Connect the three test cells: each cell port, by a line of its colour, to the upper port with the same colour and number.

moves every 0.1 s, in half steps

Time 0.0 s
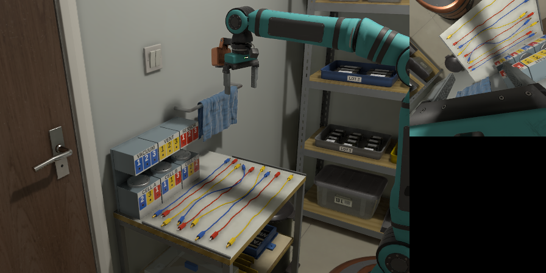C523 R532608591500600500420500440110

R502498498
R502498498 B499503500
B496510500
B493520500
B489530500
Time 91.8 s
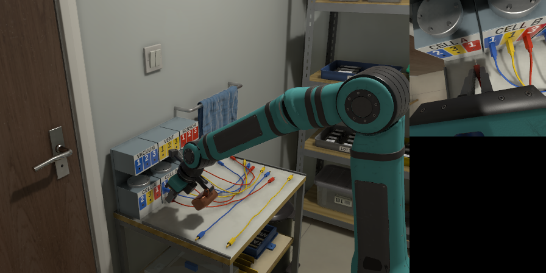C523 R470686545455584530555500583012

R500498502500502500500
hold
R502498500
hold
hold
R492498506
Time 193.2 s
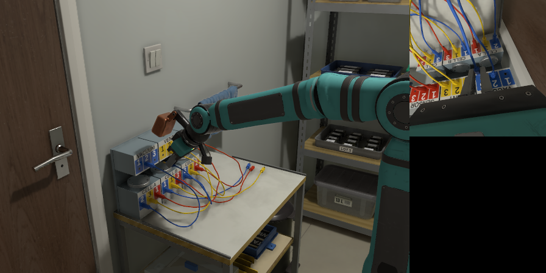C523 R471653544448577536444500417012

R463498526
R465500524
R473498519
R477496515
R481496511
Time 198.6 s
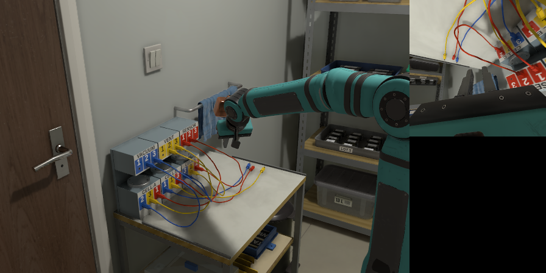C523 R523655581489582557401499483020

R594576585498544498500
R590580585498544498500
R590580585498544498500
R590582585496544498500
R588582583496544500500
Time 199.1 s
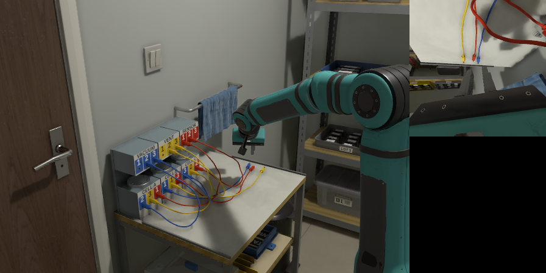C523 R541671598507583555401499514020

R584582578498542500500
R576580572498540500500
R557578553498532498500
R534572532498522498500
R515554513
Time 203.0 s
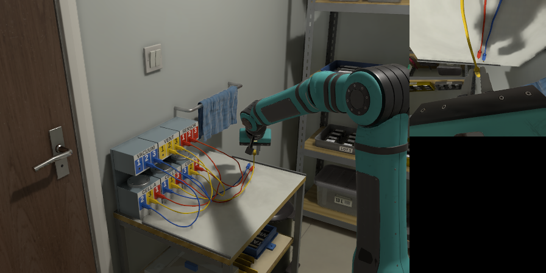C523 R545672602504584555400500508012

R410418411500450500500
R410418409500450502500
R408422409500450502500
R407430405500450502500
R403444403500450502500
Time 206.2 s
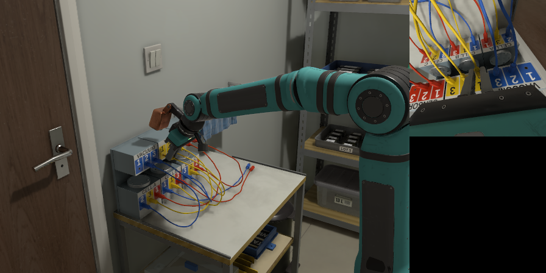C523 R470653557455584531444500417012

hold
hold
R498498502502500502500
R498498502
hold
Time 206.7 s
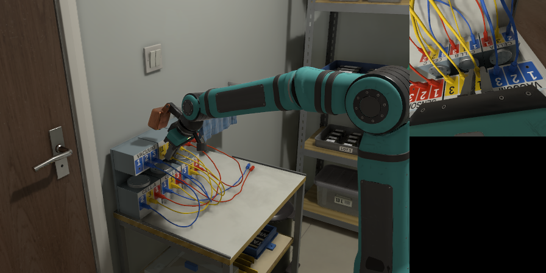C523 R470653557455584531444500417012

hold
R490498507
R481498513
R475498517
R475498517
R475498517
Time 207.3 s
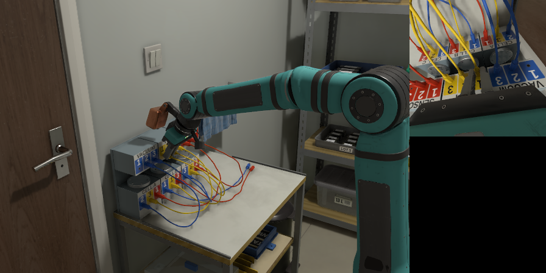C523 R469653558456585529444500417012

hold
hold
hold
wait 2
R492498506
R498498500
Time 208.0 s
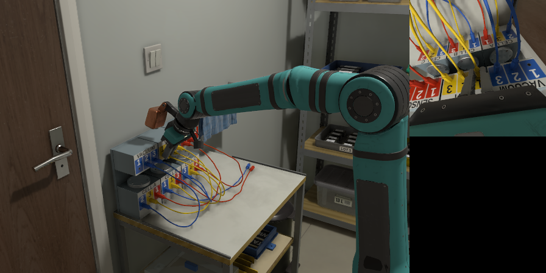C523 R468653559456585529444500417012

R502498496
R506498494
hold
hold
hold
R506494494500500500510
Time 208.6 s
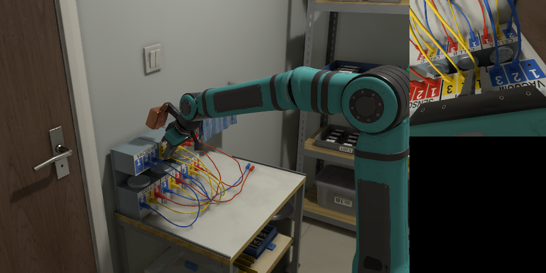C523 R468653559454583531444500417012

R506488494500502500508
R506482496
R504478498
R508474496500504500500
R516468491502508498500
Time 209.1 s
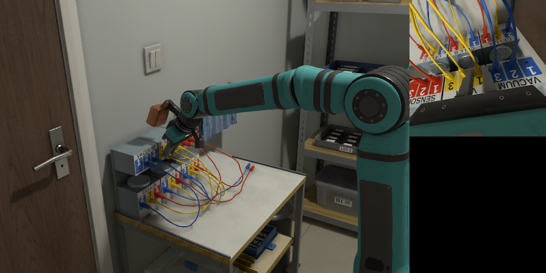C523 R469651558455583532443500418020

R535464480504516498500
R553464475506522496500
R577472488506532494500
R594480509506540490500
R604494541507544488500
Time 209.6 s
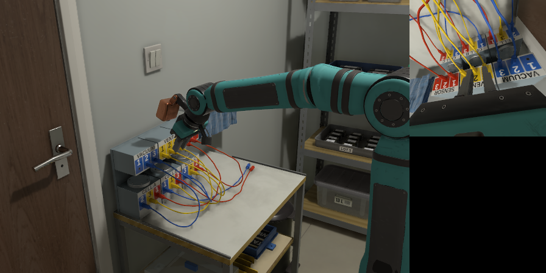C523 R480645556464583541430505429020

R607504565507546488500
R608512584507548488500
R610516590507548486500
R609518592507548486500
R607522592507548486500
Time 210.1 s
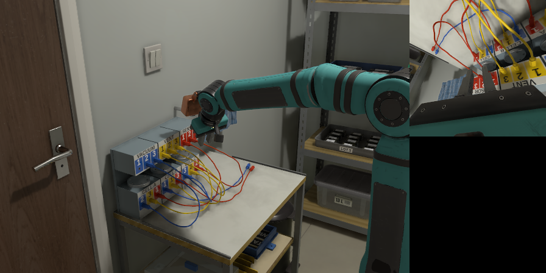C523 R501647571486584553412514455020

R604528591507548486500
R600536589505548486500
R594546589503546484500
R590554587503546484500
R584564586501546484500
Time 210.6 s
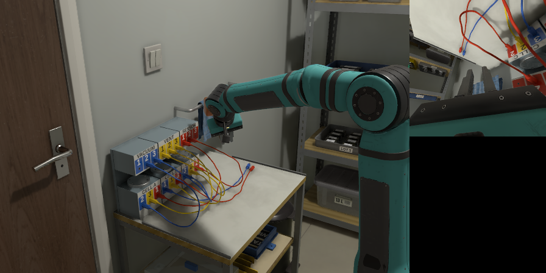C523 R519654588509583556404522483020

R580570584501548484500
R576574584499548486500
R574576584499548486500
R574578582499548486500
R572578582499546484500
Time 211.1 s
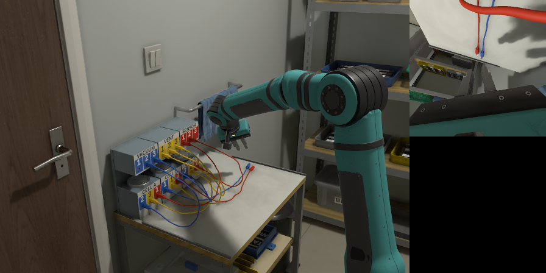C523 R537670607537581547407532518020

R570576578499546484500
R563576569499542486500
R548574548499532490500
R529570527498522492500
R514552509500512496500
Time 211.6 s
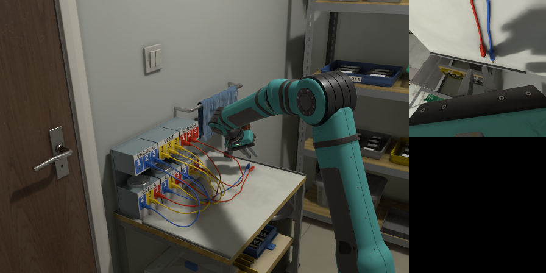C523 R548684619553577534417539540020

R504532502
hold
R500504498
hold
R500500498
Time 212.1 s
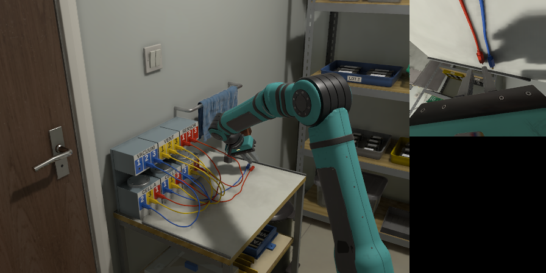C523 R549690620556577532419541543020

hold
hold
hold
R498498498500498500500
R496502498
R496506498
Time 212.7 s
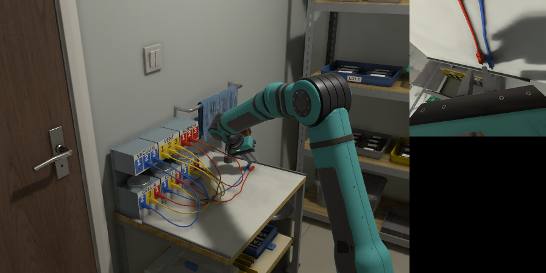C523 R548691620555577532419541542020

R498508498
R500506498
R498504498
R494502502
R488500503
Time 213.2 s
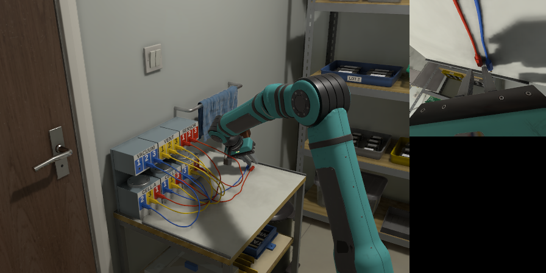C523 R548692620555577532419541542020

R484498505
R482496505
R486492501
R494486498502498504500
R501486490509498516500
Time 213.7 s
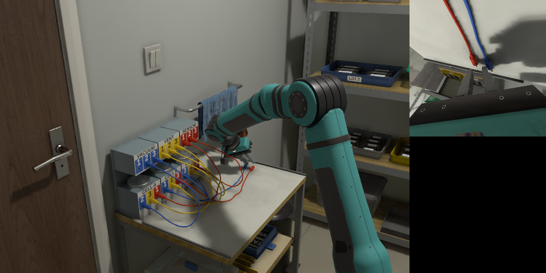C523 R545692621555577533419540542020

R503488484515500529500
R503492480520500537500
R503496480522500541500
R503498478522500541500
R503498480520500541500
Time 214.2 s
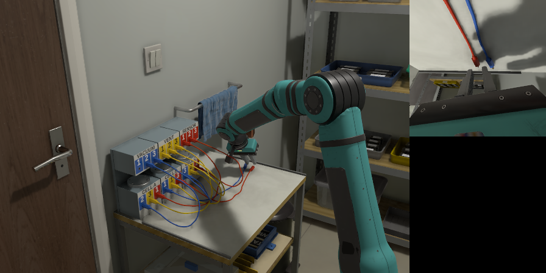C523 R546691619538582542413518545020

R501502484515500529500
R500504492509500516500
R500508496
hold
hold
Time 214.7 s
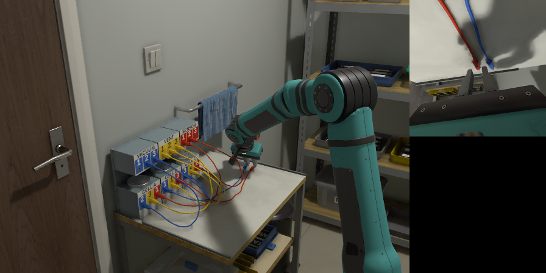C523 R546692617525584548411500546020

hold
hold
R498500496
R496502494500498500500
R496506494
R498508496
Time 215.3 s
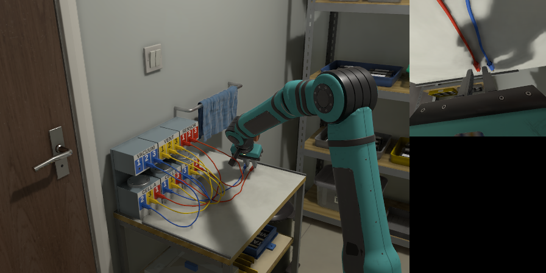C523 R545693616525584549411500545020

R500512496
R500512498
R500512498
R500512498
hold
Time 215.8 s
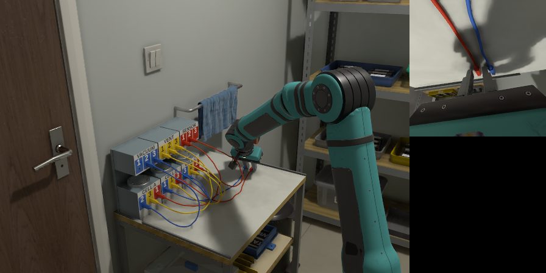C523 R545696616525584549411500545020

hold
hold
hold
R500498498500500500480
hold
hold
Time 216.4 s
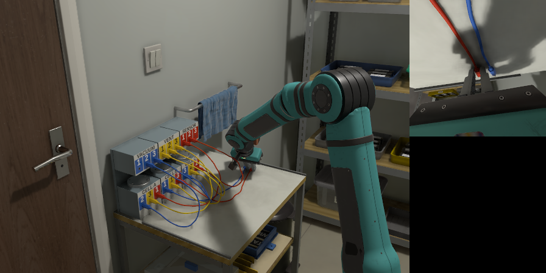C523 R545697616525584548411500545012

hold
R500490500500496500500
R498476500500490500500
R498454500500482500500
R496436498500474500500
R494422494500466502500
